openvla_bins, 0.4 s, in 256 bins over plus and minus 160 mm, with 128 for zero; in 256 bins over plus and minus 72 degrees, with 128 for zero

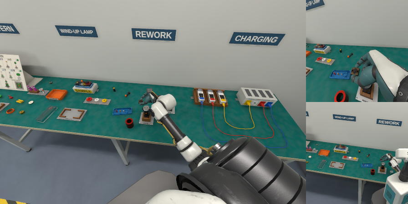R -72 -6 783, -72 39 57, 10 -75 65, 12, tips 15 27 124, 16 65 125, 7 44 66, -10 41 59, -21 41 53. Base. Head -34 47. Camera 758, 0 -67 -74

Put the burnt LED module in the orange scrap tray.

128 128 128 128 128 128 0 128 128 128 128 128 128 128 128 128 128 128 128 128 128 128 166 163 129 128 128
